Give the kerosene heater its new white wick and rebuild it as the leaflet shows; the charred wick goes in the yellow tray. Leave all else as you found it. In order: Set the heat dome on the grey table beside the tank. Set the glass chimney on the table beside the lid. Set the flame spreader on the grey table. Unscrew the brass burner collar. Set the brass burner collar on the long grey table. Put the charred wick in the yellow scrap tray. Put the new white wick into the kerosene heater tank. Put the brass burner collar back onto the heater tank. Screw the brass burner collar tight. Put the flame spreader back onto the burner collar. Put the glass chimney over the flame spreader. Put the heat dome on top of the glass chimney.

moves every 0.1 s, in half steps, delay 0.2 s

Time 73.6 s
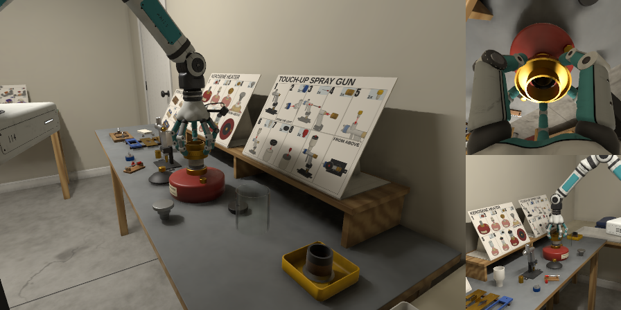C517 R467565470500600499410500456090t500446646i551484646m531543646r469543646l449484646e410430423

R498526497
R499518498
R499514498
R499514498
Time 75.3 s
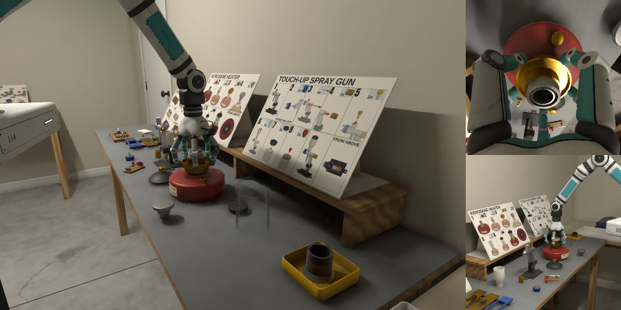C517 R467576470500600500405500530090t500446646i551483646m531542646r469542646l449483646e415436427

R500500496501602502500
R500500496501600502500
R498500497500600500500
R498500497500602500500i467507491m482475492r516473491
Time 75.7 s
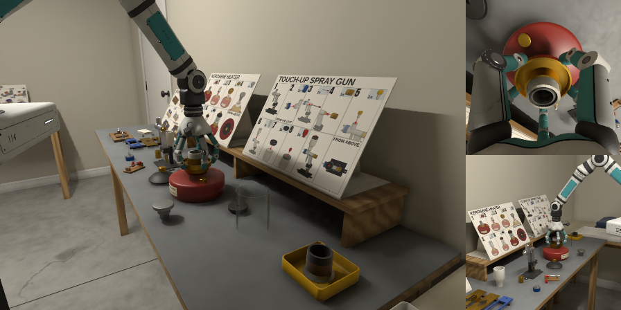C517 R467576470500600500454500589090t500446646i551483646m531542646r469542646l449483646e415436427

R500500496500602500500
R499500494500600500500
R497500495502600499500
R497500495502602499500
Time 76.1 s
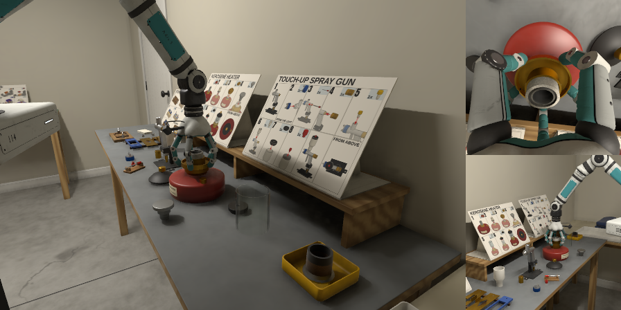C517 R467576470500600499529501596090t500446646i551483646m531542646r469542646l449483646e415436427

R497500495500602500500
R497500495500600500500
R497498495500600500500
R497498495500602500500
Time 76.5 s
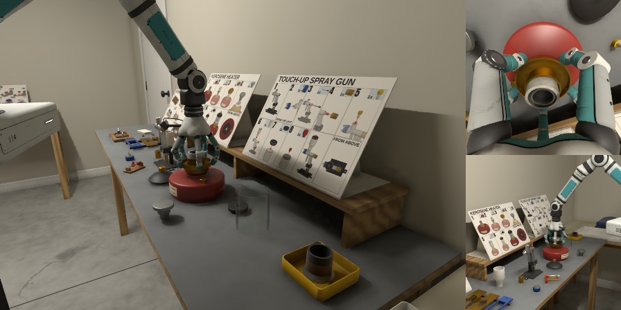C517 R467576470500600500588500547090t500446646i551483646m531542646r469542646l449483646e415436427

R497498495500602500500
R497498495500600500500
R497498495500600500500
R496498498499602498500
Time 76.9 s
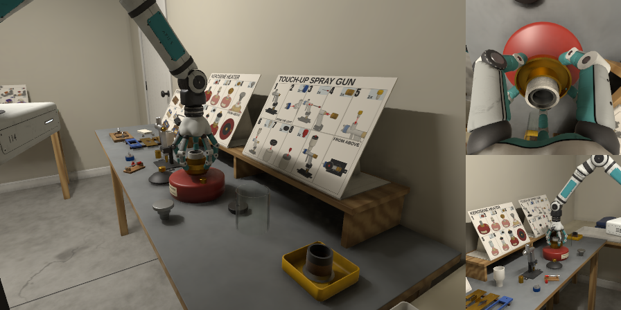C517 R467576470500600500596500471090t500446646i551483646m531542646r469542646l449483646e415436427

R496498498499602498500
R496498498500600500500m483475492l532508492
R498498497500600500500
R498498497500600500500
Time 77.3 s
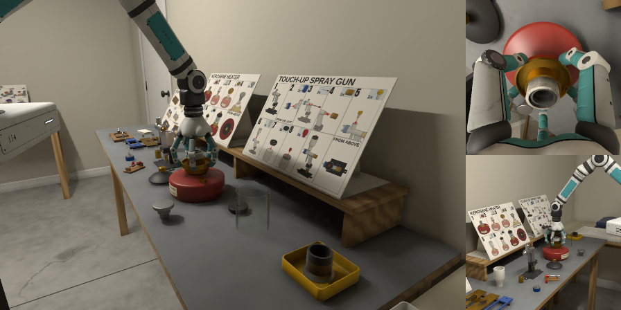C517 R467576470500600500548500412090t500446646i551483646m531542646r469542646l449483646e415436427

R496498498500600500500
R496498498500598500500t500518496i475505494m487481495r512480494l524506494
R499498498500580500500t500506499i491502499m495493499r504493499l508502499
R499498498500558500500t500499500i500500501m500501500r500501500l500500501
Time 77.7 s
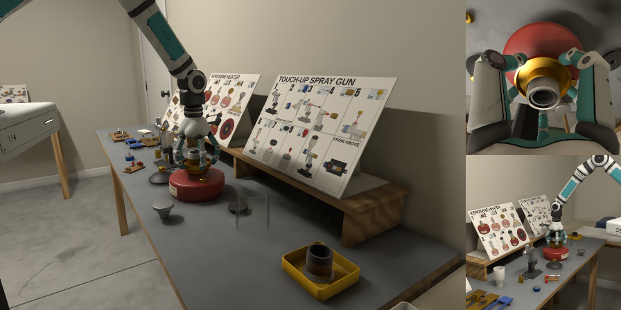C517 R467576470500600500465500406090t500446646i551483646m531542646r469542646l449483646e415436427

R499498498500532500500i501500500l499500500
Rm500501500r499500500
Rt500499500i500500499m501500500r499500500
Rt500497500i502499500m502502500r498502500l498499500
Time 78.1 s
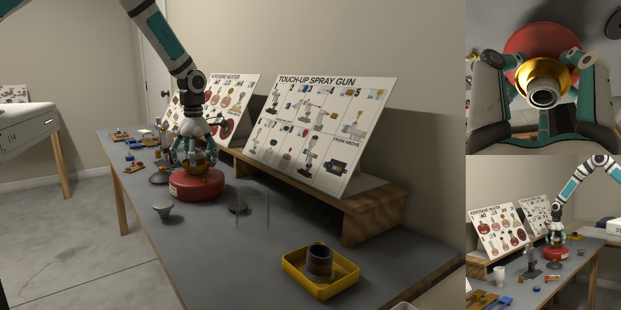C517 R467576470500600500440500420094t500444646i553482647m532544646r468544646l447482647e415436427

Rt500496500i504498500m503503500r497503500l496498500
Rm502503500r498503500
R498498497500498500500t500499500i502499500l498499500
R498498497500484500500i501500500l499500500
R499498498500466500500m500501500r500501500
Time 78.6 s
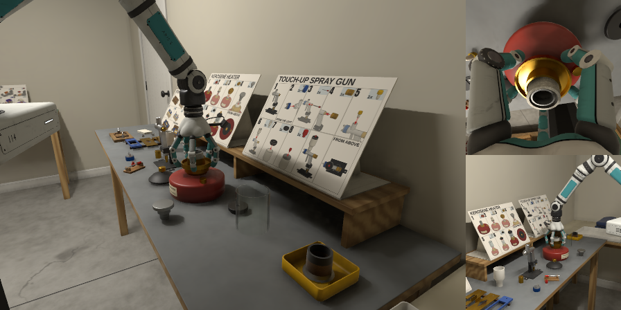C517 R467576470500600500441500420102t500440646i556481647m535547646r465547646l444481647e415436427

R499498498500436500500i500501500
R499498498500410500500
R498498497500400500500
R498498497500398500500
